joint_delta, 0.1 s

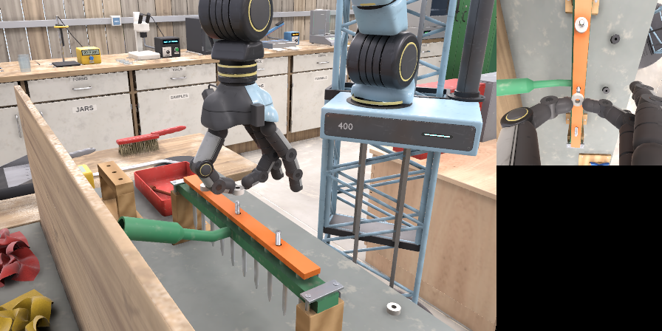R joints 20 21 6 118 -3 41 -157, 598 -142 196, 0 0 -100, -82 57 0, 14, tips 0 -22 158, 30 97 176, 0 15 160, -30 94 176. Torso joints 523. Camera 1210 144 495, -85 -38 -36, -40 92 -1

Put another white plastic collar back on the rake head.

R501504500503499494500486t500505497i500500500m500493497r500500500
